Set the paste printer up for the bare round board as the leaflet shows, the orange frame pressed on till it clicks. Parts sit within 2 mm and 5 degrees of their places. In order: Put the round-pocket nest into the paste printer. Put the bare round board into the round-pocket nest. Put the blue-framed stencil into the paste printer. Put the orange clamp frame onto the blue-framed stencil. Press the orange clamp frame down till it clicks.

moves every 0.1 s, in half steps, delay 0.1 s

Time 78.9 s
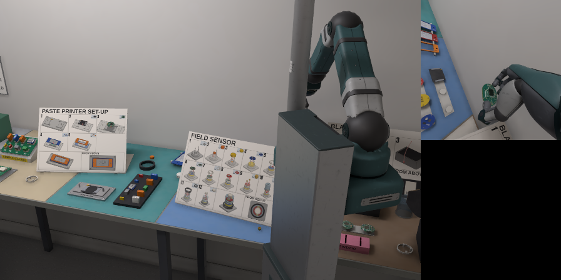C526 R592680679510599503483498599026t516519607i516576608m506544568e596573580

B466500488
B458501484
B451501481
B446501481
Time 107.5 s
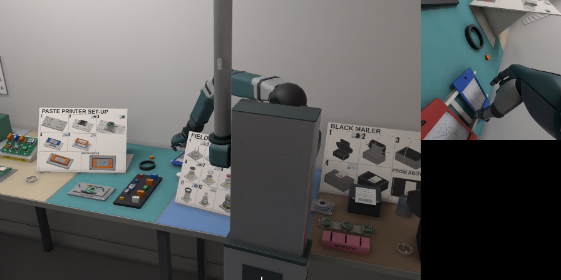C526 R464748726520589542411499545047t515504625i515589626m506544574e512634645

hold
hold
hold
R500514500
R500528500
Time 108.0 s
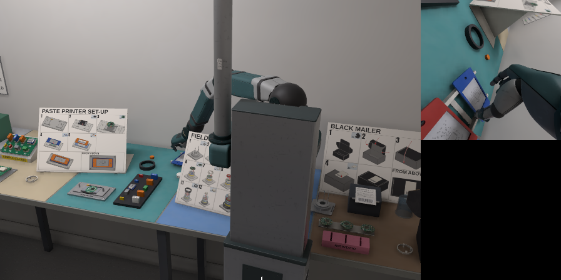C526 R464749726520589542411499545047t515504625i515589626m506544574e512635645

R501532498
R501526498
R501520498
R500514500
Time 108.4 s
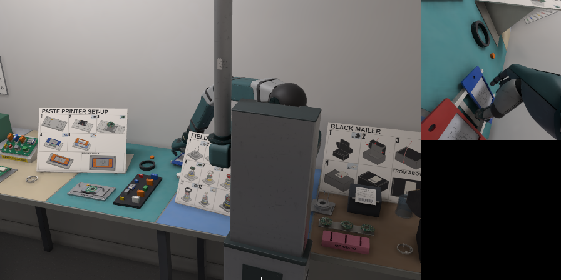C526 R464755726520589542411499545047t515504625i515589626m506544574e513642644

R500508500
hold
hold
Rt500504500i500496500
Rt500510500i500490500
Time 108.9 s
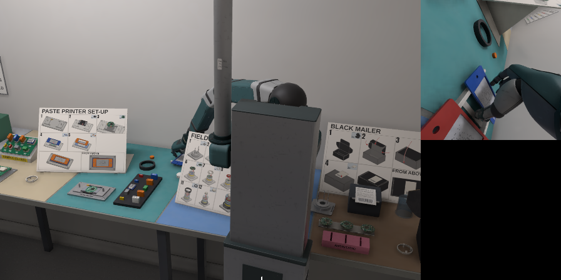C526 R464756726520589542411499545046t515505625i515588626m506544574e513643644

hold
Rt500500499i500500499
Rt500507499i500493499m500500498
Rt501516498i501484498m500500497
R500496500t501521498i502480498m500500497
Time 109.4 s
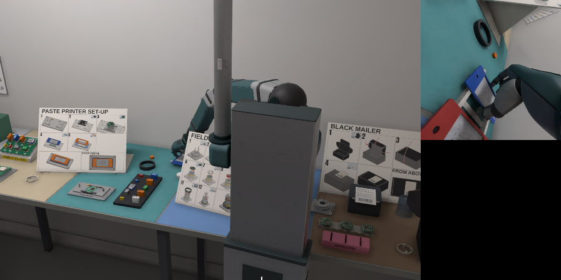C526 R464756726520589542411499545037t515511624i515582625m506544573e513643644

R500480500m500500497
R500460500t501524496i502476496m500500497
R500434500m500500497
R500414500m500500497
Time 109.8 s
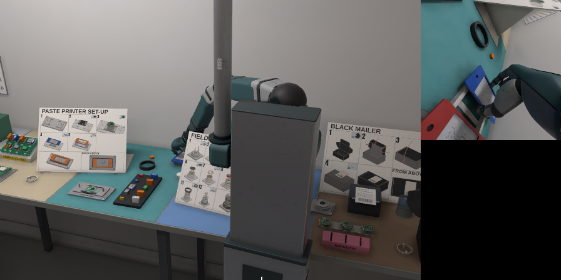C526 R464751726519589542411498545035t515512624i515581625m506544569e512634645

R499402497
R497398496t502523496m500500497
R494394494
R491394491498498499500m500500497
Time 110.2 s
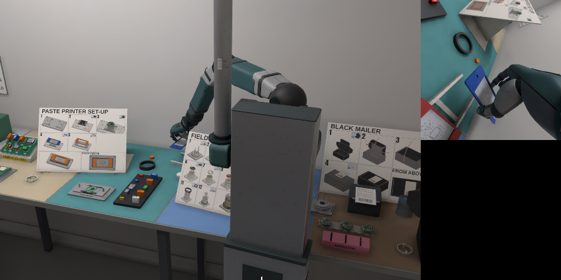C526 R463732725519589542411498545035t515512624i515581625m506544566e512618645

R490394490
R487396486500496500500
R482398483500496500500t501523496m500501499
R479400480498496499500
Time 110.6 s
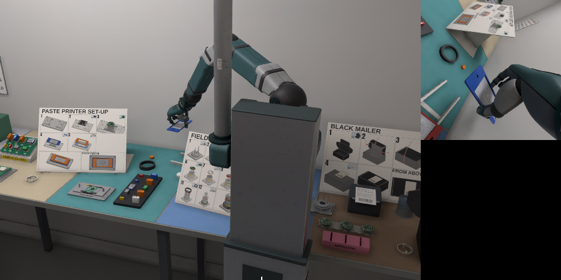C526 R460706723518589543410498543035t516512624i515581625m506544563e513594638

R475402475498494499500
R469404469500492500500
R463414459500492500500
R458428452500490500500
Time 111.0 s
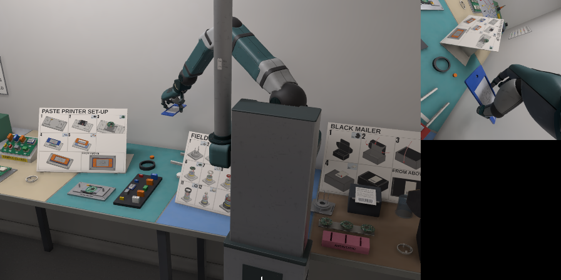C526 R454685717516589543408498538035t516512624i515581625m506545563e514580630

R458452452500490500500
R465474460498492499500
R478490477
R493496492500498500500
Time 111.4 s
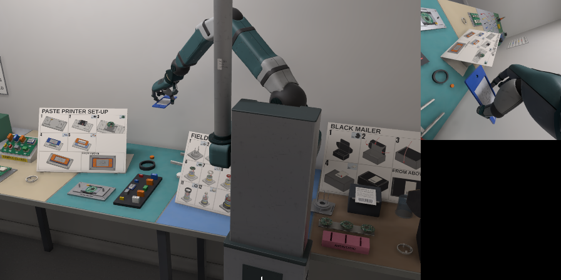C526 R446676708514589544405499532035t516512624i515581625m506545563e513576625

hold
R500500500
hold
B497500497
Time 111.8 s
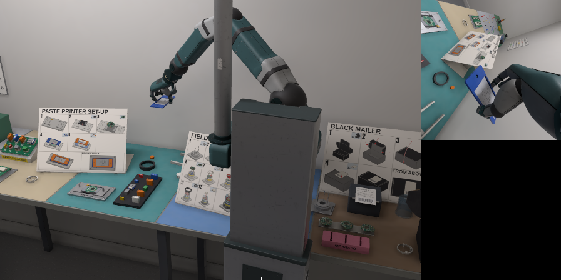C526 R445676707513589544405499531035t516512624i515581625m506545563e513576625

B493500492
B487500486
B482500481
B477501475
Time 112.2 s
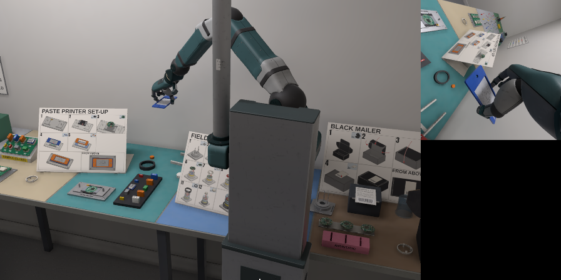C526 R449676706515589543406499535035t516512624i515581625m506545563e513576621

R503498499 B472501469
B467501465
B462501460
B457502455
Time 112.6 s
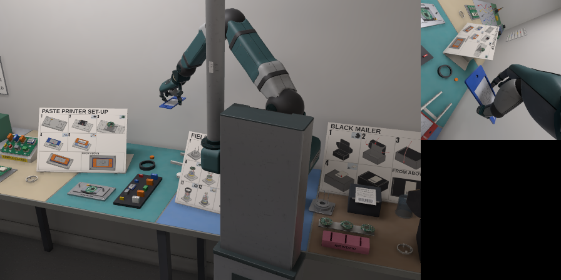C526 R459676704519589542410499544035t516512624i515581625m506545563e514575612

R500500500 B453502450
B450503447
B446503443
B442503440
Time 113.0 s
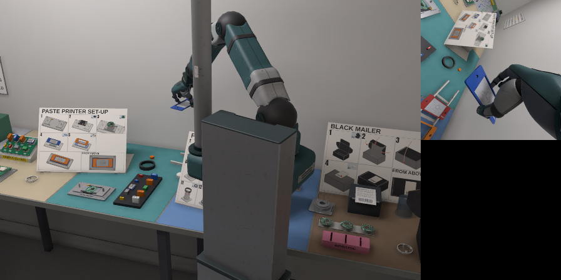C526 R473676699525589538418499557035t516512624i515581625m506545563e514576602

B439504437
R501500498 B436504433
Rt500523496 B434504432
B431505429
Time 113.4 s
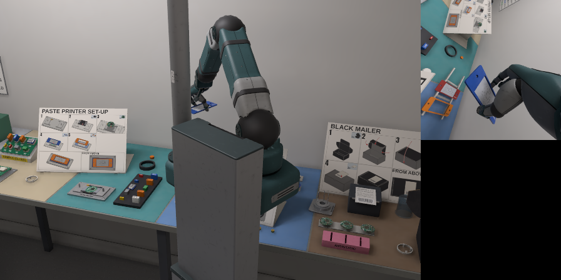C526 R491676686533589532432499574035t515512624i515581625m506545563e510576580

R500498500 B430505426
B428505426
B427505425
B426506423
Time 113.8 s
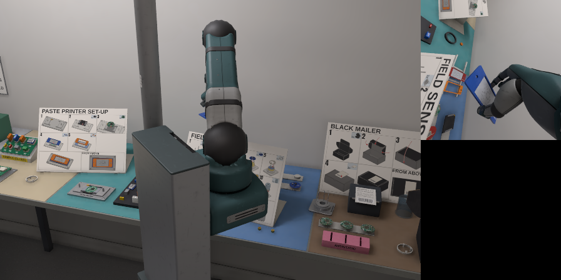C526 R507676669540589524451499587035t515513624i515581625m506545563e501576562

B426506422
B426506424
B427506425
B428506425
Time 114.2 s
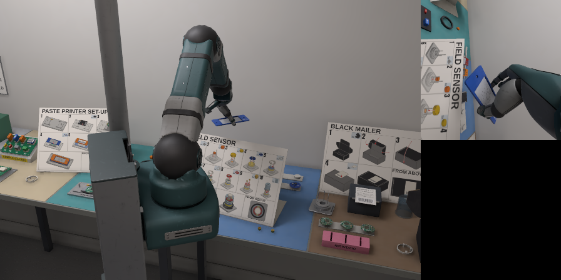C526 R519676647544589513473499596035t514513624i515581625m506545563e487576545

B429506427
B430505429
B432505431
B434505432
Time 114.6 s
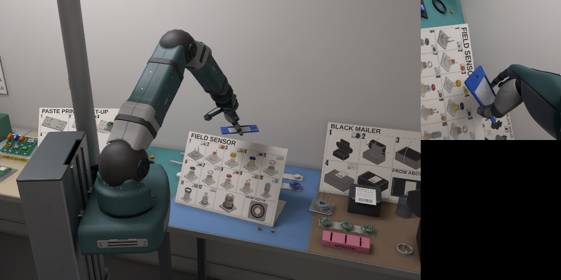C526 R524676626546589503496499600035t514513624i515581625m506545563e471576533

B437505435
B440504439
R500500500 B444504443
B447504447
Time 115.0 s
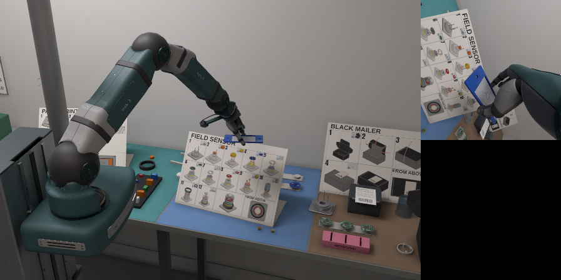C526 R526676606546589494516499599035t514513624i515581625m506545563e455576526

R502500501 B451503451
B455503458
B459502462
B463502467
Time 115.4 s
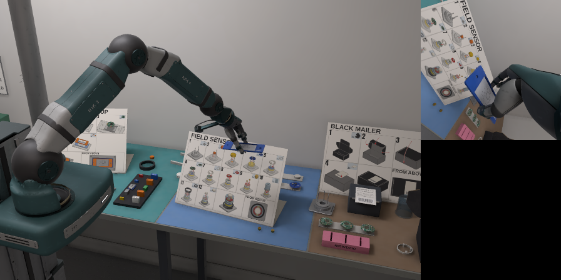C526 R524676591544589487530499595035t514513624i515581625m506545563e443576522

R500500500 B468501471
B474501477
R500500500 B479501482
R500500500 B484501487
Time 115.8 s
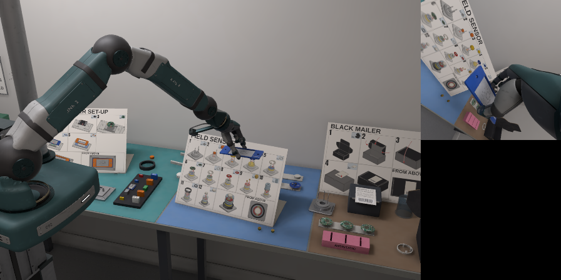C526 R522676583543589483539499592035t514513624i515581625m506545563e434576521

B489501492
R500500500 B494500496
B496500498
B494500499
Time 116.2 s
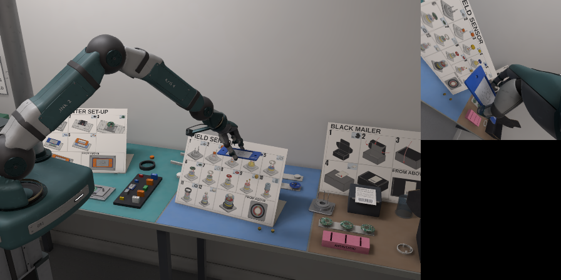C526 R520676582543589483540499592035t514513624i515581625m506545563e432576522

B488500499
B480500502
B472500506
B465500509
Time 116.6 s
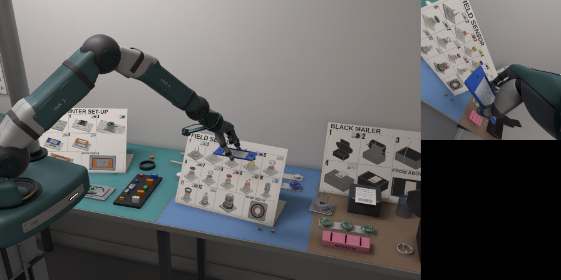C526 R514676585542589483540499591035t514513624i515581625m506545563e425576525

B458500511
B452499512
B447499512
B443499511
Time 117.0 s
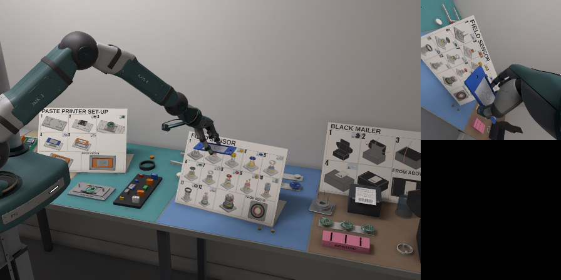C526 R494676597543589483539499592035t514513624i515581625m506545563e406576536

B439499511
Rt502523496 B435498512
B432498511
B430498509
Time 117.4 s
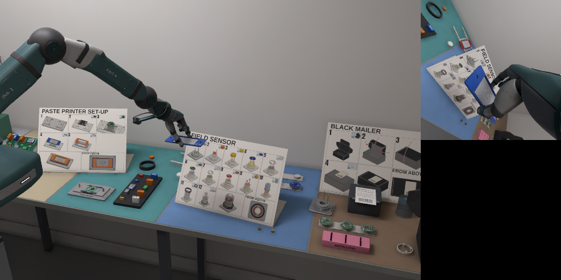C526 R466676614543589485536499593035t515513624i515581625m506545563e380576550

B429498508
B428498507
B428498506
B429499506
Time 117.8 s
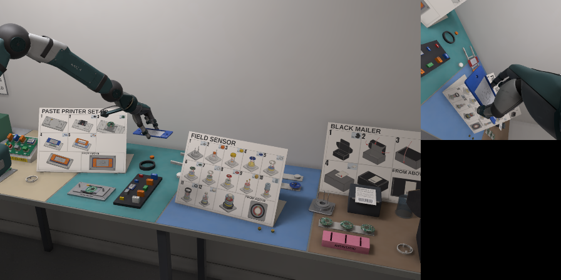C526 R434676631544589486534499594035t515513624i515581625m506545563e350576565

B431499505
B434499505
B438499506
B442499505
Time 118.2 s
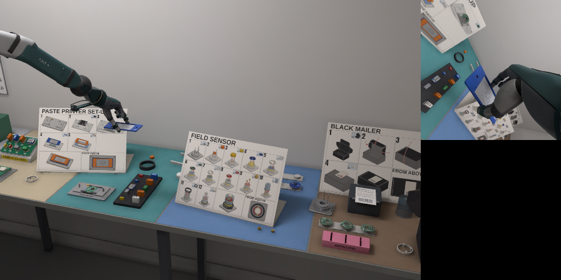C526 R405676645544589487532499595035t515513624i515581625m506545563e323576577

B446499504
B451499504
B457499503
B463499502
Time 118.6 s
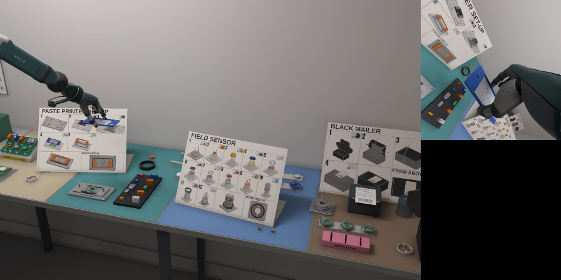C526 R383676655544589487530499595035t515513624i515581625m506545563e302576586

B470499501
B477499501
B485499500
B492499500
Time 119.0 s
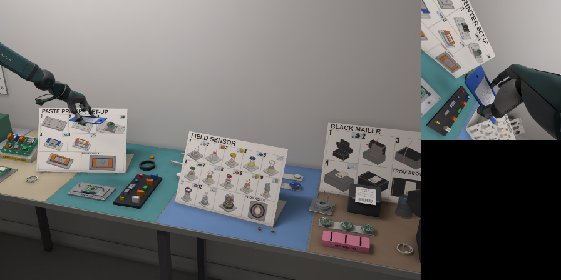C526 R373676660544589487530499596035t515513624i515581625m506545563e292576590

hold
hold
hold
hold
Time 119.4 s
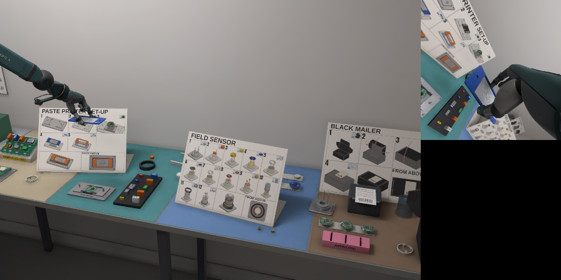C526 R373676659544589487530499595035t515513624i515581625m506545563e291576590

hold
hold
hold
hold
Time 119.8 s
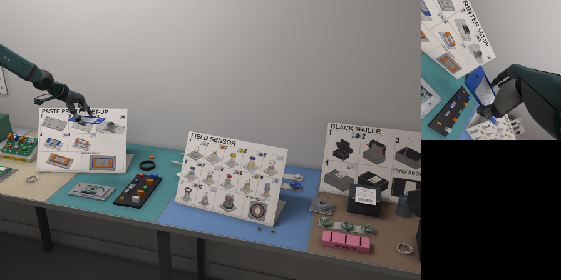C526 R372676660544589488530499596035t515513624i515581625m506545563e291576591

R491526495 B500500500
R485554490
R485580490
R489596492
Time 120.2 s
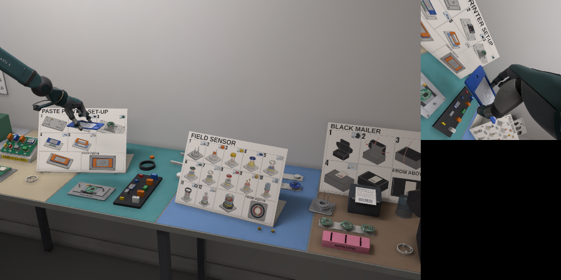C526 R370687659544589488529499596035t515513624i515581625m506545563e293579593

R490604493499500502500
R493604496
R495604497
R495604497
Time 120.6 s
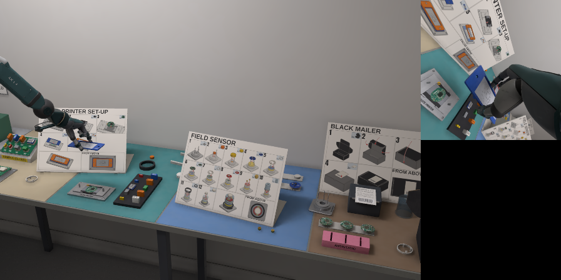C526 R369710658543589487530500596035t515513624i515581625m506545563e299593598

R495602497
R496602498
R498600499
R498594499
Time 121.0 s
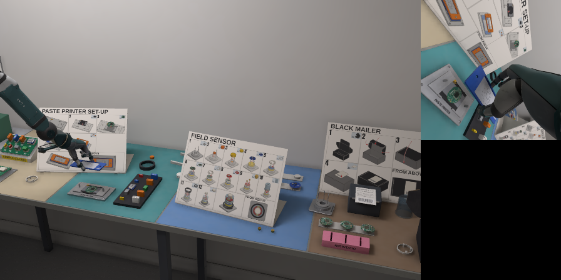C526 R368732657543589487530500596035t515513624i515581625m506545563e303611601

R497580501
R497564501
R497546501
R498534499
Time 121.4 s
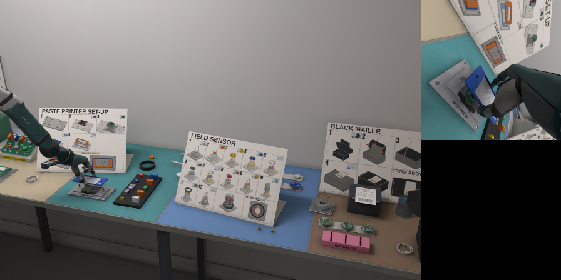C526 R368746657543589487529500596035t515513624i515581625m506545563e304623602

R498522499
R500510500
R500504500
hold
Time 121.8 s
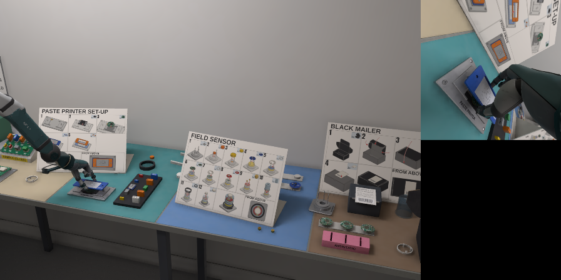C526 R368750657543589487529499596035t515513624i515581625m506545563e304628603

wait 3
R500502500
R500504500
R498506499502502501500
R498506499
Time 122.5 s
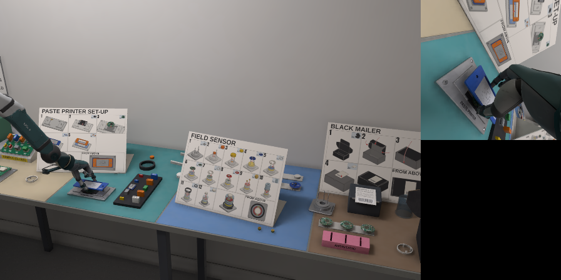C526 R368751657543589487529499596035t515513624i515581625m506545563e304629603

R500508500500500500500
R500510500
R498512499
R500512500
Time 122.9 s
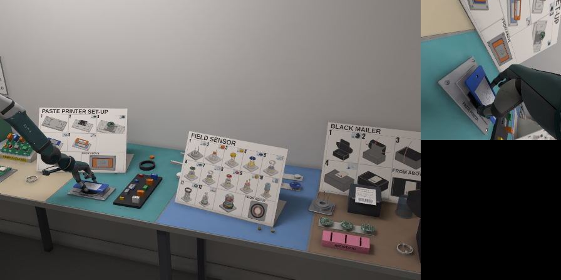C526 R368753657543589487530499595035t515513624i515581625m506545563e304632602

R500510500
R498508499
R500508500
hold
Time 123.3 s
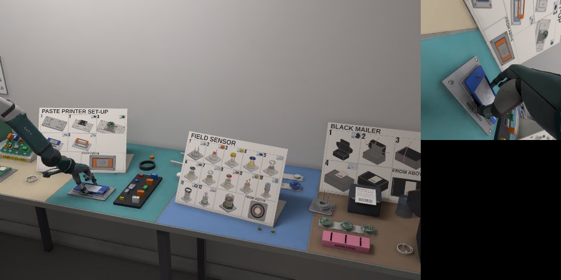C526 R368755657543589487530499595035t515512624i515581625m506545563e304634602

R500502500
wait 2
Rt501512499i501488499
Rt500499500i500499500
Rt500498500i500502500
R498502499t500496500i500504500
Rt501493500i500506500m500499503
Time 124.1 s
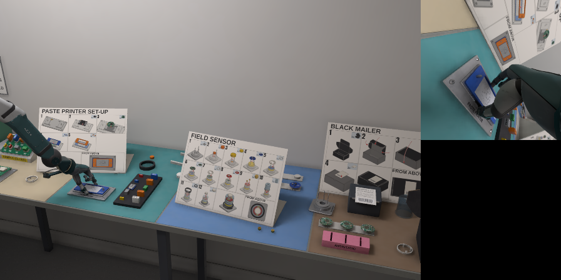C526 R368756657543589487530499595039t514510624i515584625m506545563e304634602

Rt501493500i500506500m500500506
Rt502494500i500503500m500500506
Rt502496500m500500506
R499492502i500499500m500499505
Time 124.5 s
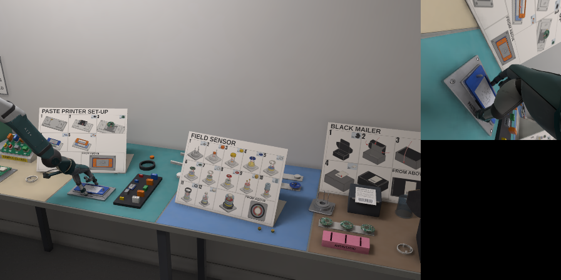C526 R368756657543589487530499595047t514504624i515589625m506544569e304634602

R500474500t502499500m500499504
R500450500t501501500
R501430498t500502500
R504416497
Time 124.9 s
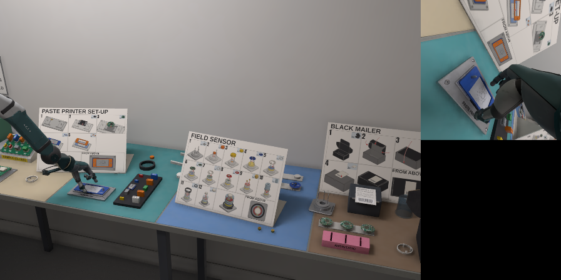C526 R368748657543589488530499595048t516503624i515589625m506543573e304624602

R506406497500502500500t499502500
R513402493m500500501
R516402491499504502500
R523404487501506503500
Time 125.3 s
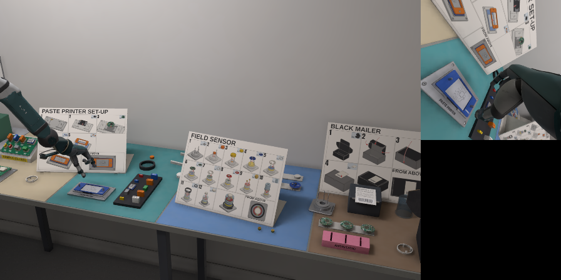C526 R370728656543589487531498595046t515505624i515589625m506543574e303606600

R529406484501508503500
R537410477501508503500
R545414472501510503500
R552424467501512503500
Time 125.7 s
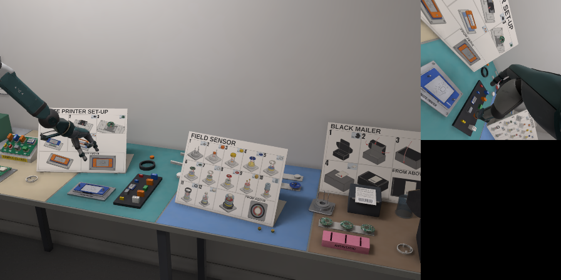C526 R376708652541590485537498593046t515505624i515589625m506543574e301592594

R562436461501514503500
R561456458501514503500
R554476463501512503500
R535492473501508503500
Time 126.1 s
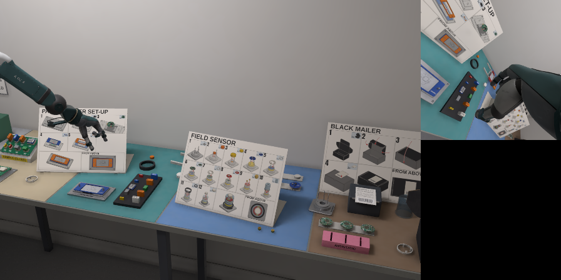C526 R388696644537591482546499589046t515505624i515589625m506543574e304589588

R517498486
hold
hold
hold
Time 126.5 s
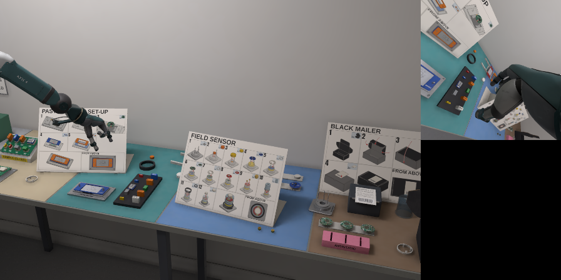C526 R391695641536591481548499588046t515505624i515589625m506543574e305590587

R500500500500500500500 B501500500
B505500500
B510500500
B516500500
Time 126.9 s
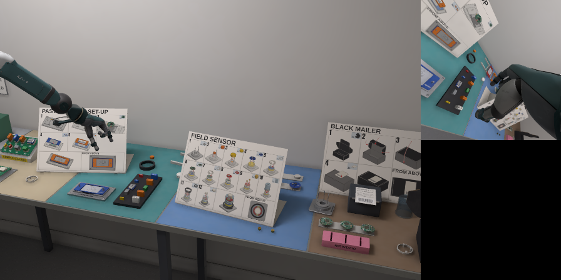C526 R393695641536591481548499588046t515505624i515589625m506543574e307590586

B521500501
B526500501
B531500502
B536500502
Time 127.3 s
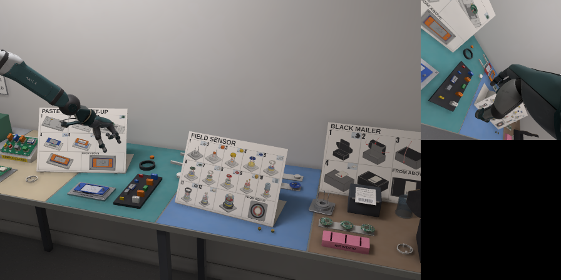C526 R404695637536591481548499587046t515505624i515589625m506543574e317590582

B541500502
B545500501
B549500501
B553500500
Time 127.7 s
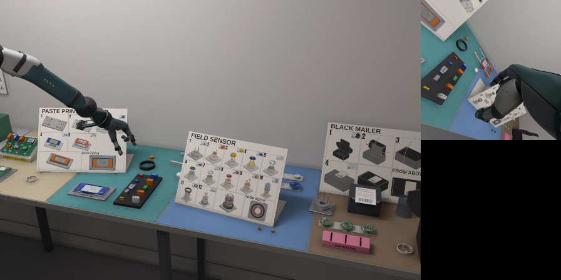C526 R419695631536591481548499588046t515505624i515589625m506543574e330590578

B557500500
B560500500
B563500501
B565500501
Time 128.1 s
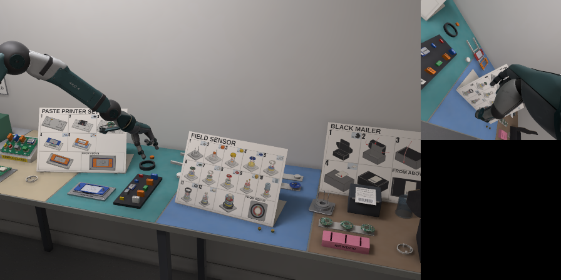C526 R446695621536591481548499588046t515505624i515589625m506543574e359590567

B568500500
B570500500
B572500501
B573500501
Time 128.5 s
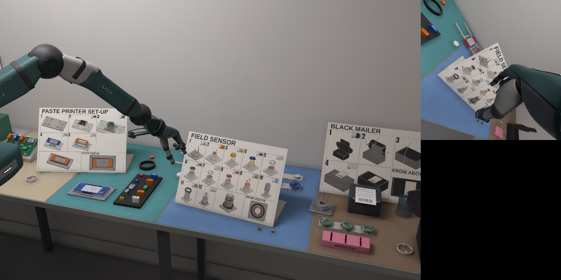C526 R474695610536591481548499588046t515505624i515589625m506543574e388590556

B574500500
B574500500
B574500500
B574500501
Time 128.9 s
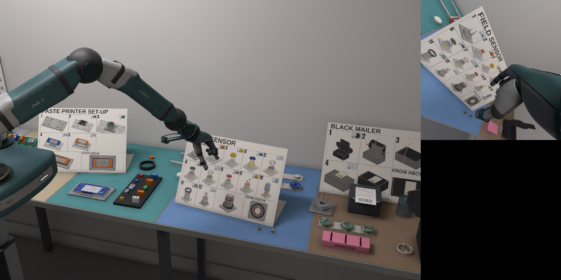C526 R505695599536591481548499588046t515505624i515589625m506543574e418590544

B573500501
B572500501
B570500500
B569500500
